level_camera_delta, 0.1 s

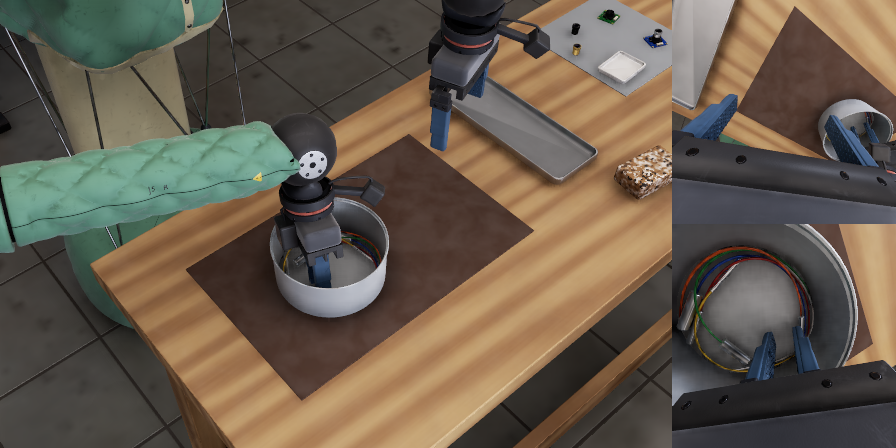R -40 898 666, 8 97 -23, 32 -24 -91, 23. L 149 744 830, 0 100 0, -50 0 -87, 110. Camera 922, -2 76 65, 100 2 0

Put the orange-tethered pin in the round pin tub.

R500492501 L500500500
